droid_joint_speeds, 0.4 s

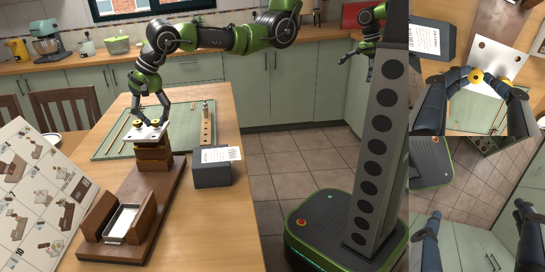R joints 2 -53 126 0 -89 1, 150 -223 954, 42 -2 -91, 91 -4 42, 126, tips 0 -75 146, 12 74 147, -12 74 147. L joints 75 20 83 13 -66 158, 245 767 1052, -2 -2 -100, 57 82 -3, 19, tips 0 18 145, 12 -17 146, -12 -18 146. Torso joints 836. Base. Camera -449 1095 1386, 72 -51 -47, -63 -77 -11

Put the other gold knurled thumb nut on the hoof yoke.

[-0.01, 0.00, 0.00, 0.00, 0.00, 0.01, 0.00, 0.000, 0.000, 0.000, 0.000, 0.000, 0.000, 0.000, 0.000, 0.000, 0.11, 0.13, -0.20, 0.68, -0.46, -1.32, 0.97, 0.000, 0.000, 0.000, 0.000, 0.000, 0.000, 0.000, 0.000, 0.000, 0.000, 0.000, 0.000, 0.000]
